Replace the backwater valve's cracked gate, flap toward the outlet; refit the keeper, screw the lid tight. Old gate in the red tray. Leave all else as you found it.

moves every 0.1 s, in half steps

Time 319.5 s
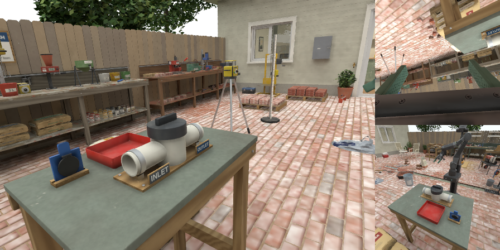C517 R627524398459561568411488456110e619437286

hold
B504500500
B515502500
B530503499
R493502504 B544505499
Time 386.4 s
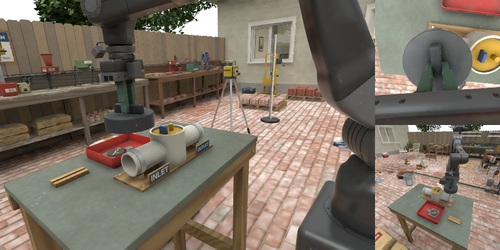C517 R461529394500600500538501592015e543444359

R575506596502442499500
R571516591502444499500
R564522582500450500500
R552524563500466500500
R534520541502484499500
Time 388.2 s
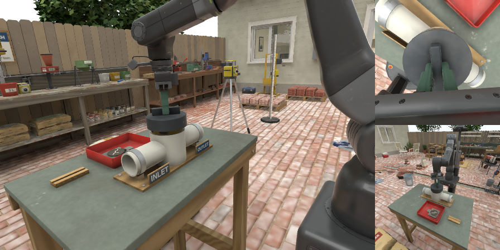C517 R481539420500600500490500600015e548443369

R502524499
R504520499
R502512499
R502504499
hold
hold
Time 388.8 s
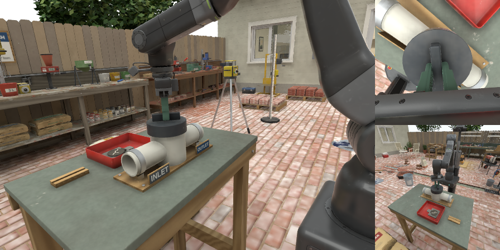C517 R481543420500600500490500600016e547444369

R504500499500508500500
R504502499500518500500
R504502499500534500500
R504502499500550500500
R504502499500570500500
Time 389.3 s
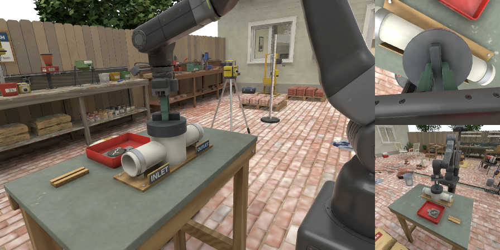C517 R481543420500600500515500599015e547444370

R504502499500590500500
R504502499500604500500
R504502499500612500500
R504502499500614500500
R504502499500614500500
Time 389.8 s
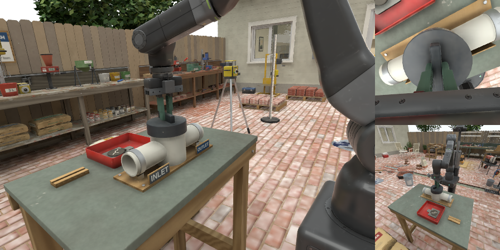C517 R481543420500600500590500543015e547444370

R504502499500616500500
R504502499500616500500
R502502499500616500500
R502502499500616500500
R502502499500614500500
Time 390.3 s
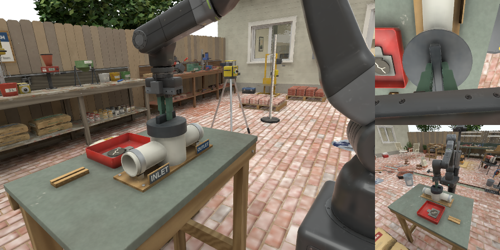C517 R481544420500600500579500439015e547444370

R502502499500614500500
R502502499500616500500
R502502499500606500540
R502502499500556500540
R502502499500500500540
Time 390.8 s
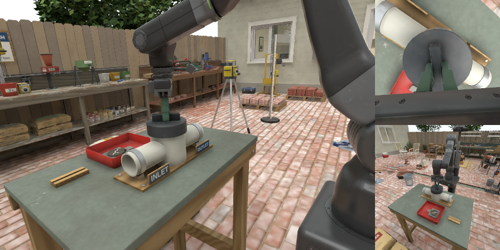C517 R481544420500600500501500400024e547444370

R502500499500452500540
R502498499500418500540
R502498499500398500535
R502498499500388500500
R502498499500384500500
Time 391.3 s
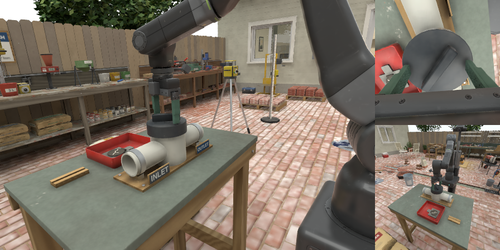C517 R481544420500600500571500429099e547444370

R502498499500384500500
R502498499500384500500
R504498499500382500500
R504498499500382500500
R502496499500384500500
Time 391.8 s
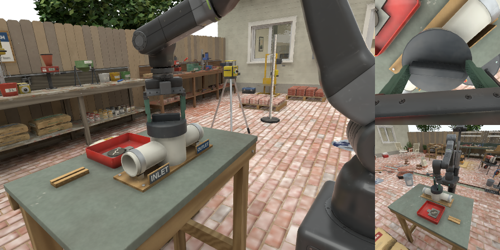C517 R481544420500600500594500533099e547444370

R502498499500384500500
R501498497500384500460
R502498499500384500460
R502498499500394500460
R502498499500442500500
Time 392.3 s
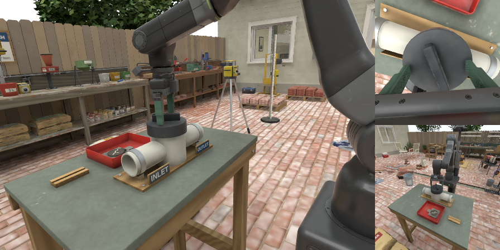C517 R481544420500600500515500599098e547444370

R502500499500500500460
R502500499500550500460
R502498499500584500460
R502498499500602500463
R502498499500612500500
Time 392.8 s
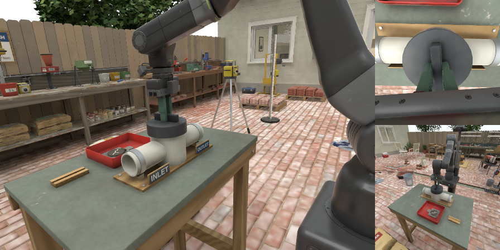C517 R481544420500600500560500580016e547444370

R502498499500616500500
R502498499500616500500
R502498499500616500500
R502498499500616500500
R502498499500616500500
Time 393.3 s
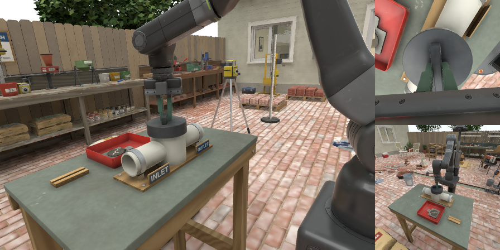C517 R481544420500600500598500481015e547444370

R502498499500618500500
R502498499502618499500
R504498499500616500500
R504498499500616500500
R504498499500608500500
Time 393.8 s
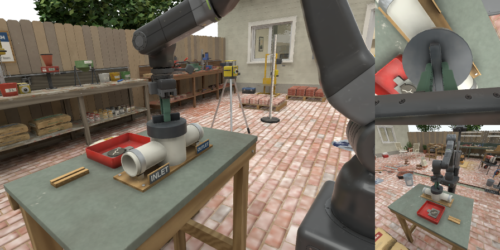C517 R480544420500600500525500403015e547444370

R504498499499566498500
R504498499499522498500
hold
hold
R504498499499490498540
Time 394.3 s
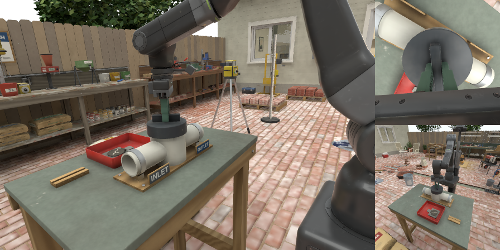C517 R480544420500600500496500400015e547444370

R504498499499476498540
R504498499500446500540
R504498499500416500540
R502498499499398498540
R502500499500388500535
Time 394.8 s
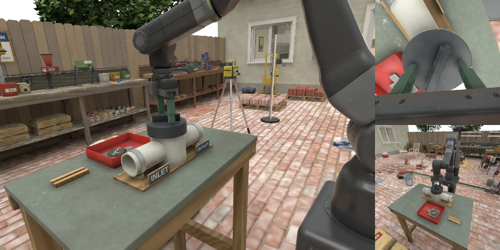C517 R481544420500600500554500416085e547444370

R502500499500384500500
R502498499500384500500
R502498499500384500500
R502498499500384500500
R502498499500382500500
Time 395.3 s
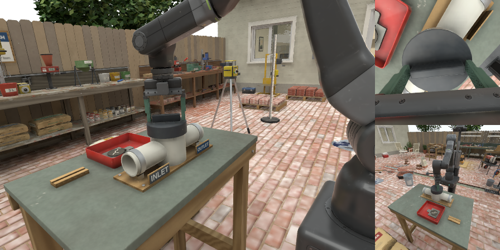C517 R481544420500600500599500511099e547444370

R502498499500382500500
R502498499500384500500
R502498499500384500460
R502498499500384500460
R502500499500394500460
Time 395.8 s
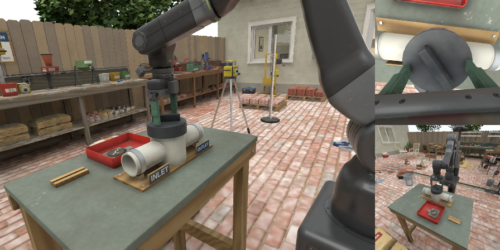C517 R481544420500600500533500594099e547444370

R502500499500442500500
R502498499500500500460
R502498499500550500460
R502498499500584500460
R502500499500602500460
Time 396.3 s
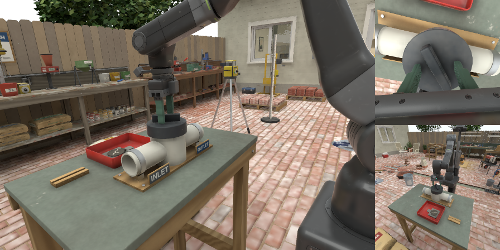C517 R481544420501600500542500591059e546444370

R502500499501612502460
R502500499501616502460
R504498499500618500477
R502498499500618500500
R502500499500616500500
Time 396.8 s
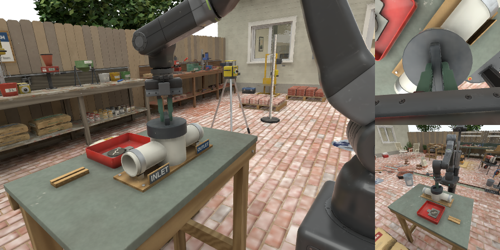C517 R481545420500600500600500503016e546444370

R502500499500616500500
R502500499500616500500
R502500499500616500500
R502500499500616500500
R504500499500616500500
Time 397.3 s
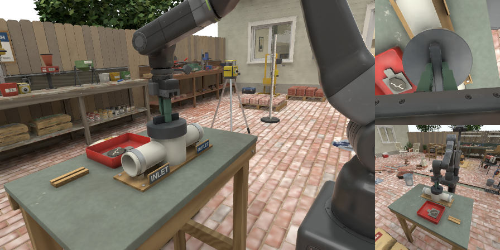C517 R481545420500600500547500412015e546444370

R504500499500608500540
R504500499500558500540
R504498499500498500540
R504498499500450500540
R504498499500416500540
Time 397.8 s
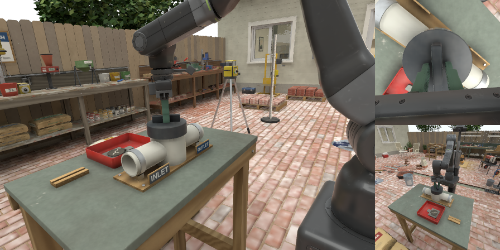C517 R481545420500600500517500402039e546444370

R502500499500396500540
R500500500500388500540
R502498499500384500540
R502498499500384500533
R502498499500384500500
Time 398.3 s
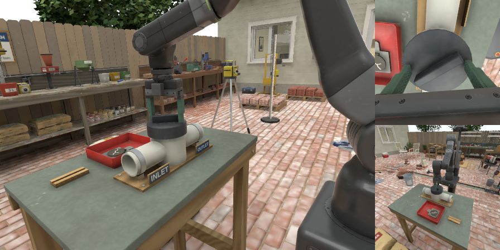C517 R481545420500600500594500467096e546444370

R502498499500382500500
R502498499500382500500
R502498499500384500500
R502498499500384500500
R502498499500384500460
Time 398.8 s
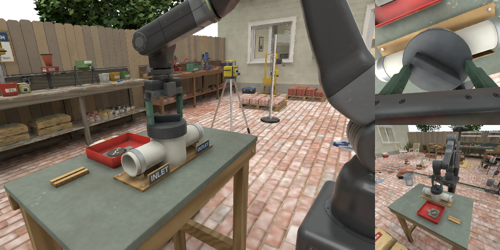C517 R481545420500600500571500571099e546444370

R502500499500384500460
R502500499500394500460
R504498499500442500500
R504498499500500500460
R502498499500550500460
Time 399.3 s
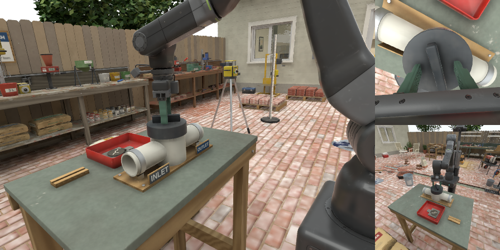C517 R481545420500600500512500599050e547444370

R502500499500584500460
R502500499500600500471
R502500499500610500500
R502500499500612500500
R502500499500612500500
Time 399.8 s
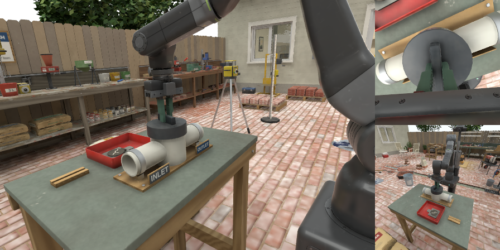C517 R481545420500600500588500548016e546444370

R502500499500612500500
R502500499500612500500
R502500499500612500500
R502500499500612500500
R502500499500614500500
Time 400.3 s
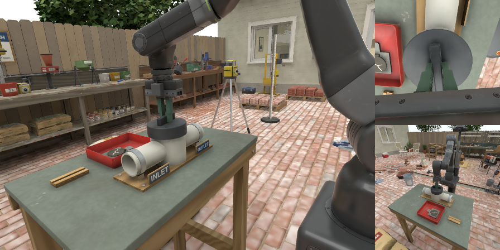C517 R481545420500600500584500445016e546444370

R502500499500610500500
R504500499500594500500
R504500499500578500500
R504500499500562500500
R504500499500546500500
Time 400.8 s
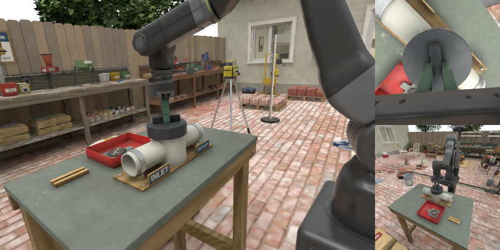C517 R481545420500600500516500401016e546444370

R504500499500536500500
R504500499500528500500
hold
R502500499500512500500
hold
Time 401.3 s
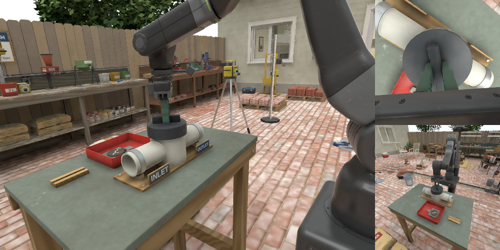C517 R481545420500600500500500400017e546444370

hold
R502500499500510500533
hold
hold
hold
hold
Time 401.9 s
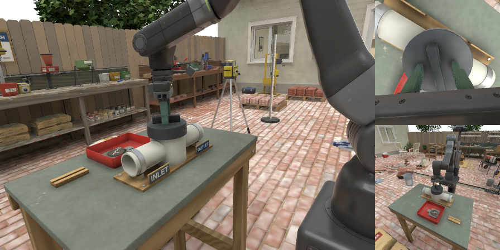C517 R481546420500600500496500400050e546445370

hold
R502486499500500500500
R502464499
R504444499499498511500
R506434500495494531500
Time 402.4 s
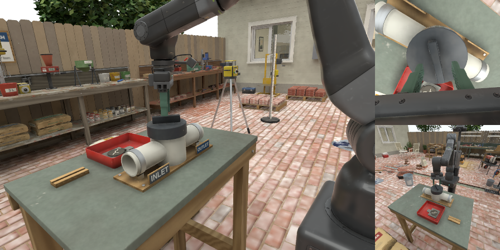C517 R481537420494600499498499400050e550442368

R522432503494488552540
R544438505493484570540
R557446507494484578540
R560456510497486575540
R554466510498490559500
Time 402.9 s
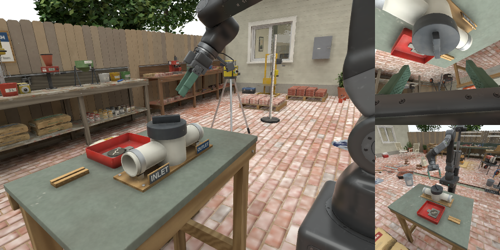C517 R494522422435576490513498401100e578433362

R544472507501492542500
R528480502502496525500
R510490499499498511500
hold
hold
